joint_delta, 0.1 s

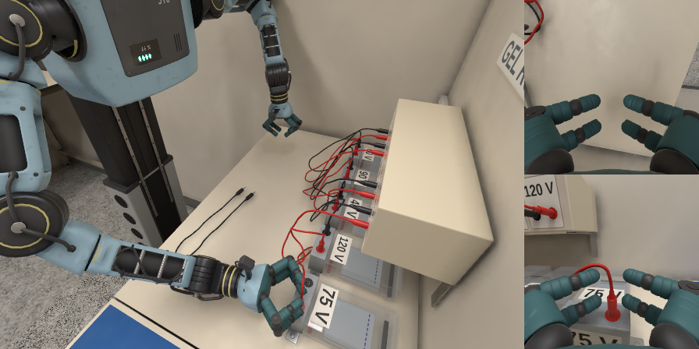R joints 16 34 -62 69 75 49 63, 560 -200 100, 98 18 8, 19 -98 -2, 25, tips 19 -21 109, 19 20 109, -19 20 109, -19 -20 109. L joints 8 93 -58 131 45 -48 62, 279 341 87, 14 0 -99, -99 -6 -14, 24, tips 19 20 109, 19 -20 109, -19 -21 109, -19 20 109. Torso joints 885. Base. Camera 591 -441 580, -36 69 -63, 89 45 -2

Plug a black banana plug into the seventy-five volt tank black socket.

R493513499518503498496501t500500500i500501500m500501500r500500500 L494516491502487540514501t500501500i500500500m500500500r500501500 B500500500
